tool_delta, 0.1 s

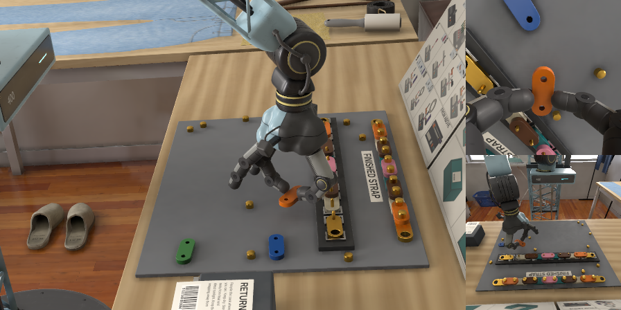R 47 694 1152, -6 100 4, -79 -7 61, 18, tips 0 -23 158, 30 107 170, 0 19 160, -30 106 170. Camera 1512, -4 47 88, 100 9 0

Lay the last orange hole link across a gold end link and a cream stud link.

R495484490500501480485t500506498i500492505m500492497r500492505
